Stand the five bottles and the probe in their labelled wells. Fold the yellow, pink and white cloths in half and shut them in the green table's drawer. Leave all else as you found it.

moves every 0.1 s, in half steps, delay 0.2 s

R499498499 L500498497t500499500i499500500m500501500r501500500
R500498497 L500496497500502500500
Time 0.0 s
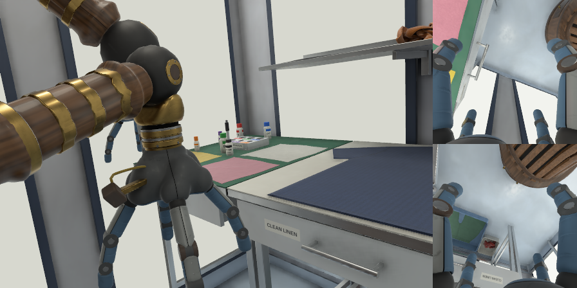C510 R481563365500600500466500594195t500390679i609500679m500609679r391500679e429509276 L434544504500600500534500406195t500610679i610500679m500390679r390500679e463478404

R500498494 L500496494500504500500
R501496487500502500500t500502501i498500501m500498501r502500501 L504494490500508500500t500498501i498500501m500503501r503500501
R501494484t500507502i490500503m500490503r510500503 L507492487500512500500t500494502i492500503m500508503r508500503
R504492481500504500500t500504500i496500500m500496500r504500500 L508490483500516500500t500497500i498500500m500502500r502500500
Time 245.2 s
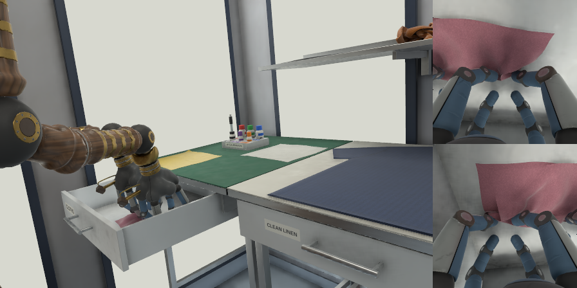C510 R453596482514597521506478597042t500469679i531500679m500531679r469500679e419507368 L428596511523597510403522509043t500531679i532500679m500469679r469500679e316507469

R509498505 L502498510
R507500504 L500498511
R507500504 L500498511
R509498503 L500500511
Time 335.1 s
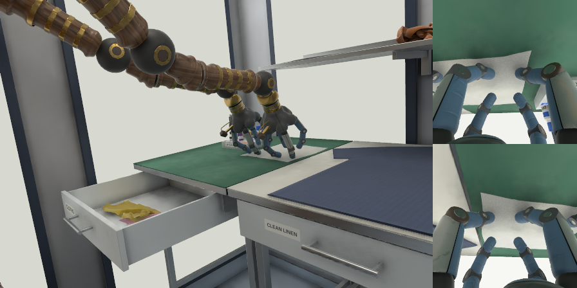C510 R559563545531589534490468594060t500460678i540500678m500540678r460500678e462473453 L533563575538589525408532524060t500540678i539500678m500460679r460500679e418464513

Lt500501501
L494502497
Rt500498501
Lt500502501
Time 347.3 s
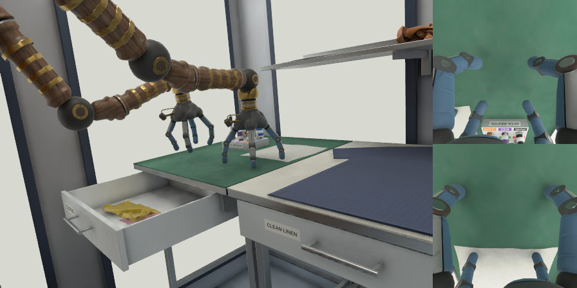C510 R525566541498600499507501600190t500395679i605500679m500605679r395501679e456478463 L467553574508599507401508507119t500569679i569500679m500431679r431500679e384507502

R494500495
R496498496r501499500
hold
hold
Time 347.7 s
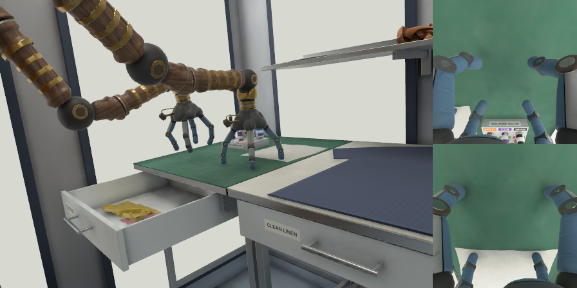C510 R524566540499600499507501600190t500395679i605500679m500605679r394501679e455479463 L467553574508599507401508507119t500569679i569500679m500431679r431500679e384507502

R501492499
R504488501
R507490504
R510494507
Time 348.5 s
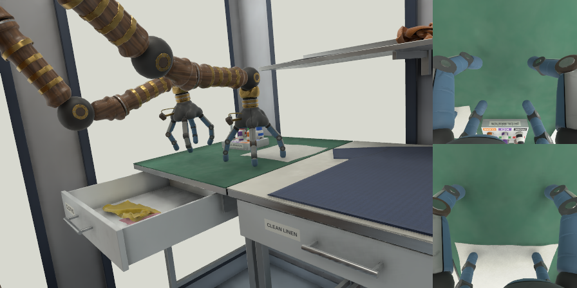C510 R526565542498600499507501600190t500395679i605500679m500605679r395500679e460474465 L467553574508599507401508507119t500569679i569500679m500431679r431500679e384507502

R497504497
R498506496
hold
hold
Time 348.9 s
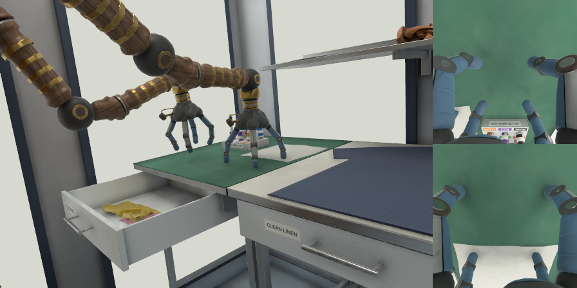C510 R527566542498600499507501600190t500395679i605500679m500605679r396499679e460473465 L467553574508599507401508507119t500569679i569500679m500431679r431500679e384507502

Rm500500499r499501500
hold
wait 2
R495500493r498501500
R494500492
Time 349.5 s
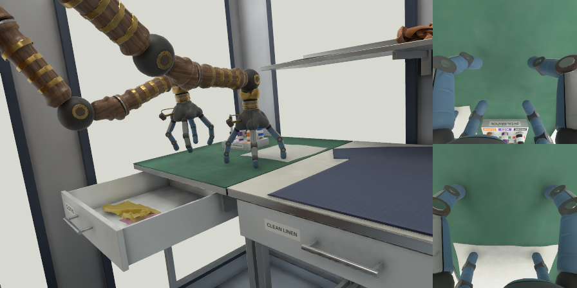C510 R527566542499600499507501600190t500395679i605500679m500605678r396500679e460474465 L467553574508599507401508507119t500569679i569500679m500431679r431500679e384507502

R493500493m500500501
R491500492
R491500489
R491500489
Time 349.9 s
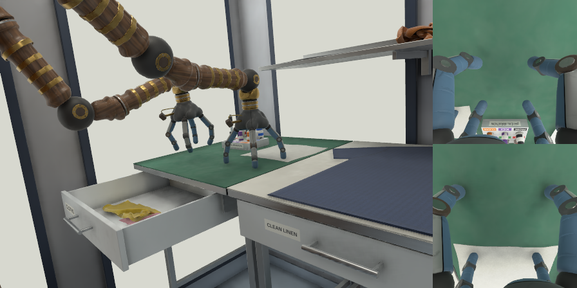C510 R526566542499600499507501600191t500395679i605500679m500605679r394501679e459476464 L467553574508599507401508507119t500569679i569500679m500431679r431500679e384507502

R491500489m500498500
R493500490r502499501
R493500490m500497501
Rr503498501
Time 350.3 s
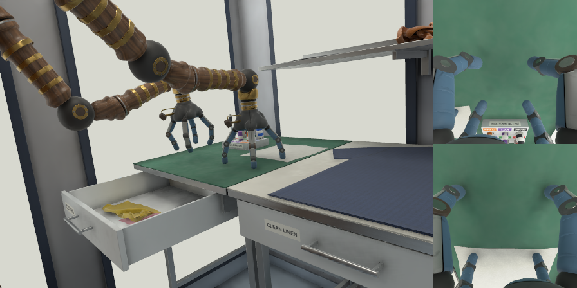C510 R525566541499600500507500600191t500395679i605500679m500606679r393501678e457478463 L467553574508599507401508507119t500569679i569500679m500431679r431500679e384507502

R494500495
Rr504498501
Rr504498500
Rm501498500r504498500
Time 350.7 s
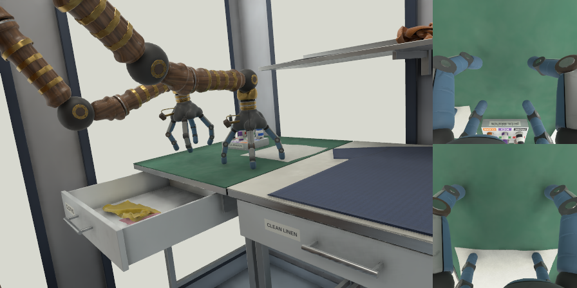C510 R524566540499600500507501600190t500395679i605500679m499605679r393500679e456479463 L467553574508599507401508507119t500569679i569500679m500431679r431500679e384507502

Rr504499501
Rt500502500i498500500m501497500r504500501
R500500497t500503501i496500501m500496502r506501502
R501500499t500507502i489500503m500488503r514501503
R501500499t500503499i497500499m500496500r504501500
R500502500t500504501i494500501m499491502r509501502
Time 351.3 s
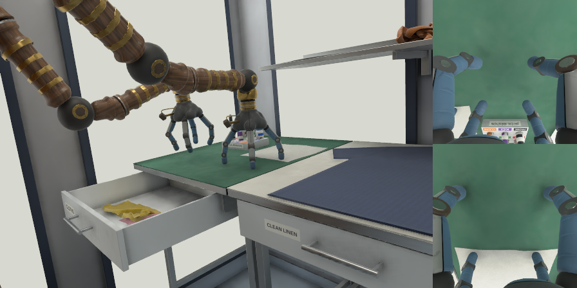C510 R525566540499600500507500600184t500399680i600500680m501602680r398499679e456478463 L467553574508599507401508507119t500569679i569500679m500431679r431500679e384507502

R500502500t500497499i504500498m499501499r501501500
R501502499t500502499i499500499m499497499r505501500
R501502499
Rt500505499i497500499m499496500r505502500
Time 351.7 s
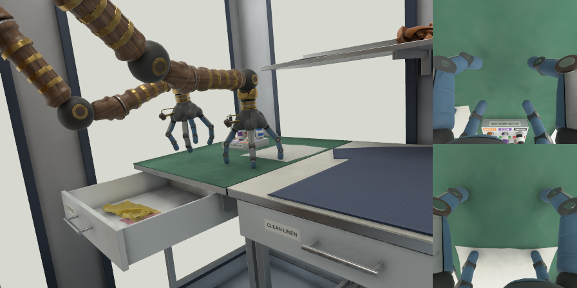C510 R525566541499600500507500600179t500400679i598500680m501599679r401498679e457477464 L467553574508599507401508507119t500569679i569500679m500431679r431500679e384507502

R500500500t500504500i496500500m499495501
R500500500t500503500i496500499m499494500r506502500
R501500499t500502500i496500500m498494500r506502500
R501500499t500502500i495500500m498494500r507502501
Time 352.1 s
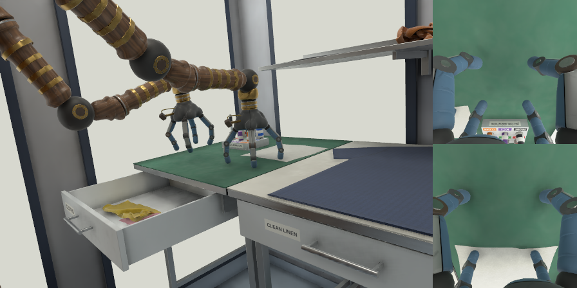C510 R526566542499600500507500600170t500406679i593500679m502595679r404498678e458476464 L467553574508599507401508507119t500569679i569500679m500431679r431500679e384507502

R501500499t500502500m499495501
R500500500t500503500i495500500m499493501r507502501
R500500500t500503500i497500500r507502501
Rt500503500i496500500m498494500
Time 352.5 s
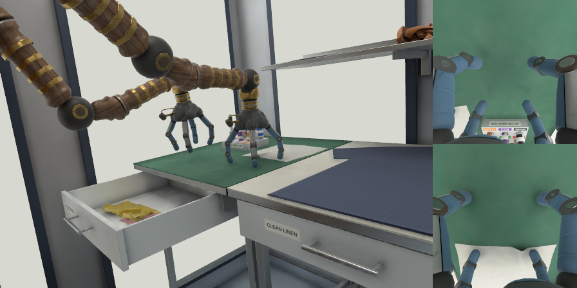C510 R526566542499600500507500600163t500409679i588500679m502591678r408498678e460474465 L467553574508599507401508507119t500569679i569500679m500431679r431500679e384507502

R500500497t500503500m498494500r506502500
R500500500t500503500i495500500m499494500r506502500
Rt500503500m499494500r506502500
R500500497t500503500i495500500m499493501r507502501
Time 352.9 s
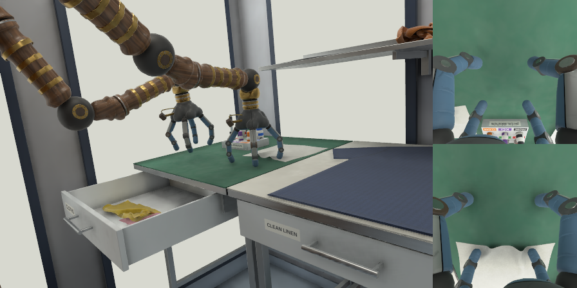C510 R527566543499600500507501600154t500413679i584500679m501586678r412498678e461473466 L467553574508599507401508507119t500569679i569500679m500431679r431500679e384507502

R500500497t500503500r507502501
R500500497t500506500i496500500m499494501r507502501
R500500497t500504500i497500500m498494500
R500502497t500503500m498495500r506502500
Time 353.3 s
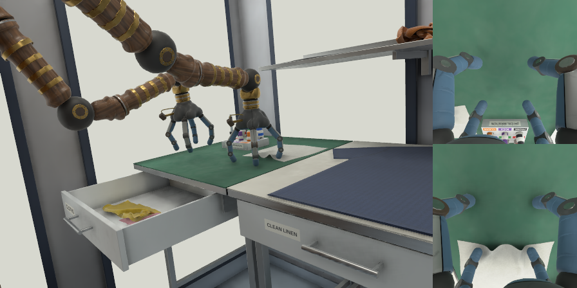C510 R527566544499600500507500600145t500417679i579500679m502582679r416498679e462471466 L467553574508599507401508507119t500569679i569500679m500431679r431500679e384507502

Rt500502500m498496500
Rt500503500r506502500
Rt500499500i498500500r502502500
Rt500504501i490500500m498489501r511502501
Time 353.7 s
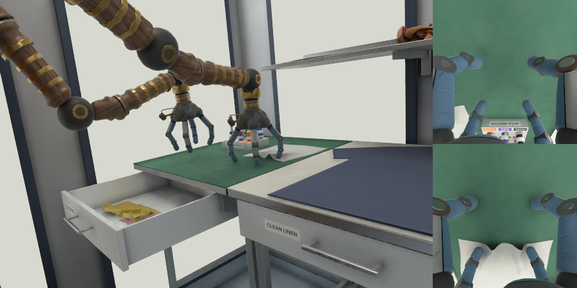C510 R528566544499600500507500600138t500422679i577500679m502580678r419498678e463470466 L467553574508599507401508507119t500569679i569500679m500431679r431500679e384507502

Rt500501500i499500500m498497500r504502500
Rt500503500i495500500m498493500r507502501
Rt500500499i505500500m499500500r502501500
Rm499500500r502502500
Rt500499500r502502500
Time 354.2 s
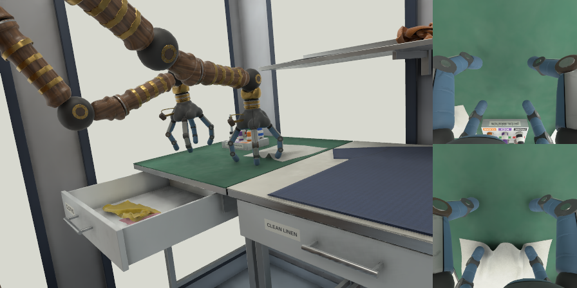C510 R528566544499600500507500600133t500424679i572500679m501576679r422499679e463470466 L467553574508599507401508507119t500569679i569500679m500431679r431500679e384507502

Rr503502501
Rm499501501
Rm498501501r504502501
R493502493
R491502492r504502500
R491502492
